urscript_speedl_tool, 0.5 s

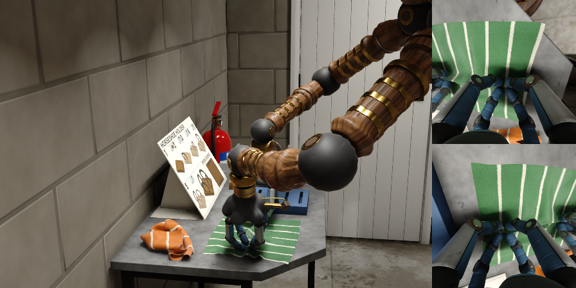R 123 660 1530, -7 97 -25, -86 -18 -48, 19, tips 0 -19 178, 19 0 179, 0 19 179, -20 1 179. L 77 660 1352, 6 97 25, 51 18 -84, 15, tips 0 18 178, 19 0 179, 0 -17 179, -20 0 179. Base. Camera 682, -1 26 97, 100 3 0

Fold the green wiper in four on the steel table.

speedl(in_tool([-0.006, -0.006, 0.000, 0.00, 0.00, 0.00]), a=5) # right
rq_move(255) # right
set_thumb([0.000, 0.016, 0.000]) # right
set_index([-0.016, 0.000, 0.001]) # right
set_middle([0.000, -0.015, 0.002]) # right
set_ring([0.016, -0.001, 0.001]) # right
speedl(in_tool([-0.006, 0.006, 0.000, 0.00, 0.00, 0.00]), a=5) # left
rq_move(255) # left
set_thumb([0.000, -0.014, -0.001]) # left
set_index([-0.015, 0.000, 0.001]) # left
set_middle([0.000, 0.016, 0.002]) # left
set_ring([0.013, 0.000, 0.000]) # left
set_base([0.000, 0.000, 0.000])
